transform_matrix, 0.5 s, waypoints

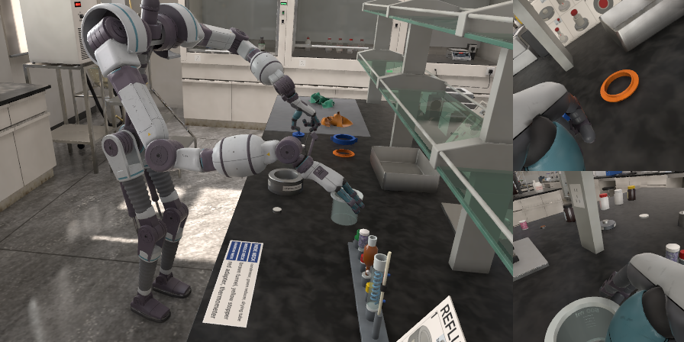R 924 -167 893, 38 51 -77, 80 -59 0, 119, tips 21 -14 152, 30 130 154, 6 130 155. L 575 509 887, -1 1 -100, -94 -35 1, 26, tips 24 -26 133, 25 -90 135, 8 -54 93. Base. Camera 1139 -1455 1512, -36 85 -39, 92 40 3
right matrix: 0.460 0.805 0.376 0.924 0.622 -0.594 0.511 -0.167 0.634 -0.001 -0.773 0.893; gripper: 0.119; thumb: 0.021 -0.014 0.152; index: 0.030 0.130 0.154; middle: 0.006 0.130 0.155
left matrix: 0.346 -0.938 -0.009 0.575 -0.938 -0.347 0.006 0.509 -0.009 0.006 -1.000 0.887; gripper: 0.026; thumb: 0.024 -0.026 0.133; index: 0.025 -0.090 0.135; middle: 0.008 -0.054 0.093
base: 0.000 0.000 0.000

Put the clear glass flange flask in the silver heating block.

right matrix: 0.458 0.803 0.382 0.931 0.621 -0.596 0.509 -0.158 0.636 0.004 -0.771 0.880
left matrix: 0.347 -0.938 -0.007 0.575 -0.938 -0.347 0.006 0.510 -0.008 0.004 -1.000 0.888; thumb: 0.025 -0.026 0.133; index: 0.025 -0.090 0.136
